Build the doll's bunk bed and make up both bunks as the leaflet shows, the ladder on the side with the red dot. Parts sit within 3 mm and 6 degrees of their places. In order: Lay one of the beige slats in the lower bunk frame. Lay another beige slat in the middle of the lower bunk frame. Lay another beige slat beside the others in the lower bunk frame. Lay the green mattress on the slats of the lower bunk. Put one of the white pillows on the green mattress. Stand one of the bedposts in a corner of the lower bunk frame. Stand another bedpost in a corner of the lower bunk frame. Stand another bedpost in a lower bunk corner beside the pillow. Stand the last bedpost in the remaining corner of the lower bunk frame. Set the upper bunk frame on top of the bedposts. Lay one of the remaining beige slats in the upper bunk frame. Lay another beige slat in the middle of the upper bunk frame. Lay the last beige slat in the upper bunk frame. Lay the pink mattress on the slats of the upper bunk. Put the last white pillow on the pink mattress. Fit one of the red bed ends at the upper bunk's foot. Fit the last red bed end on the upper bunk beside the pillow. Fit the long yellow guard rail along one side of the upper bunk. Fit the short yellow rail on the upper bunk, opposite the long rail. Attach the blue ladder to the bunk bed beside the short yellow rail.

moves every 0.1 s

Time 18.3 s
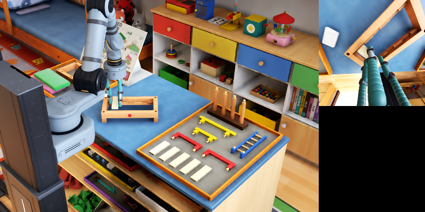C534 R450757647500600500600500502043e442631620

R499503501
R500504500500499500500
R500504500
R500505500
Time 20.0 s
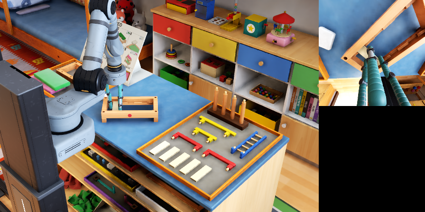C534 R449764647500600500600500503043e443636626

R500500500500500500509
hold
hold
hold
hold
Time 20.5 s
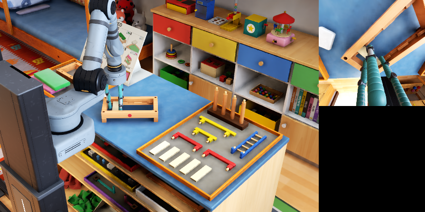C534 R449764647500600500600500503052e443636626

R500488500
R503477499500501500504
R515476495500503500500
R530482489499505500500
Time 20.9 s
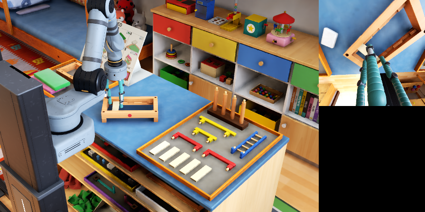C534 R452757647501600500600499501056e443631619

R543491484499507500500
R550498482500508500500
R552500478500508500500
R551500476500509500500
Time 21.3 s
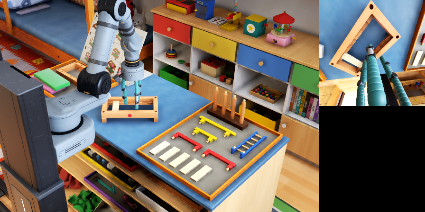C534 R472754639500600500600500490056e456631611

R549500473500509500500
R548500471500509499500
R546501468500509499500
R544502466500509499500
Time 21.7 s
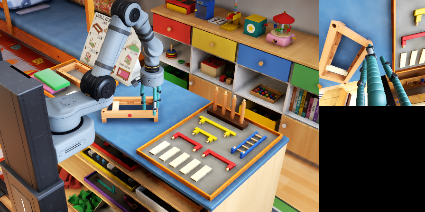C534 R493755626500600500597500477056e469632602

R542503464500509499500
R540504462500509500500
R538505459500509500500
R536505457500509499500
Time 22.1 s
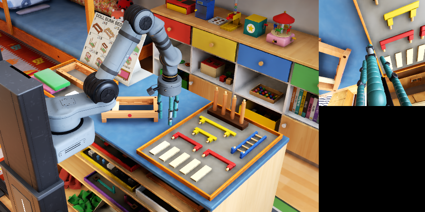C534 R511756609499600500593501464056e482635591

R533505455499509499500
R531505455499508499500
R528505453500508499500
R526505451500509499500
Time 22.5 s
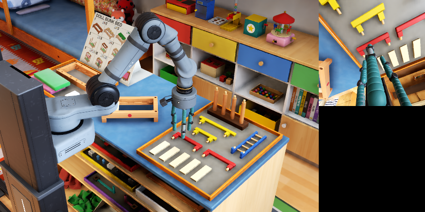C534 R525759589500600500588500452056e491638578

R524505449500509499500
R521505449500508500500
R519505448500508500500
R518505447499508499500
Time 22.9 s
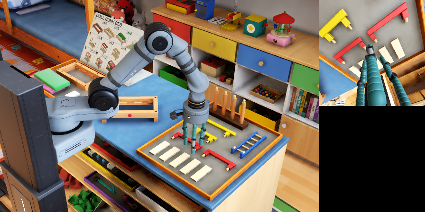C534 R534761567499600500581501441056e498641563

R515504447499508499500
R513504449500507500500
R510504457500506500500
R508503468499505499500
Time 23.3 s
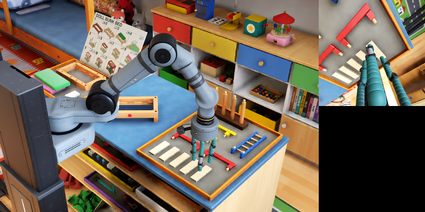C534 R540763545499600501574501433056e502644548

R504501484
R502500495
R501500499500500500500
R500500499
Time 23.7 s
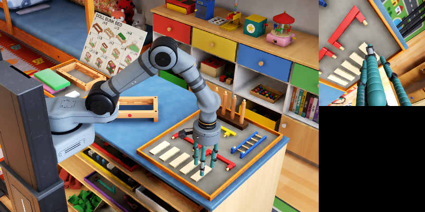C534 R541763541500600500573500431056e502645545

hold
hold
R500510501
R500520501499500500500
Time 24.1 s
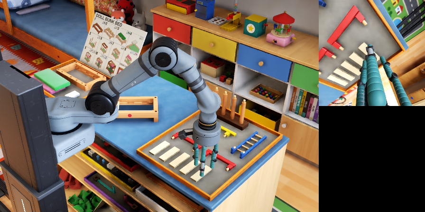C534 R541765541500600500573500431056e503646545

R500520500
R500513500
R500506500500500500500
hold
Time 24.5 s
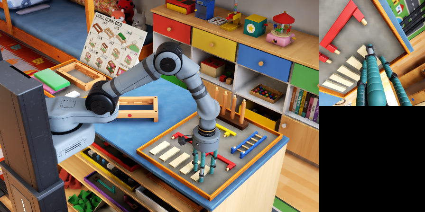C534 R541771540499600499572500431056e506650545

hold
R500500500500500500477
hold
hold
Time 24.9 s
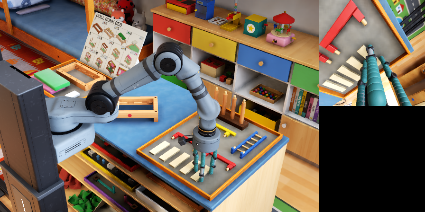C534 R541771541499600499572500431050e506650545

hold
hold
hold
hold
